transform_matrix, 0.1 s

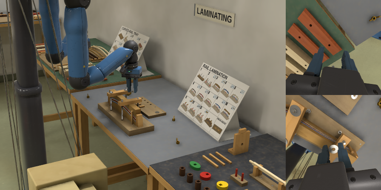R 378 -147 179, 5 1 -100, 71 -71 3, 23. L 337 431 197, 8 6 -100, -78 -62 -10, 44. Base. Camera -539 -1961 935, 44 82 -36, 88 -47 1
right matrix: 0.706 0.707 0.050 0.378 0.707 -0.707 0.012 -0.147 0.044 0.027 -0.999 0.179; gripper: 0.023
left matrix: 0.619 -0.781 0.079 0.337 -0.785 -0.616 0.061 0.431 0.001 -0.100 -0.995 0.197; gripper: 0.044
base: 0.000 0.000 0.000

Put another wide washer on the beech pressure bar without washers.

right matrix: 0.706 0.707 0.038 0.352 0.707 -0.707 0.009 -0.156 0.033 0.021 -0.999 0.179; gripper: 0.020
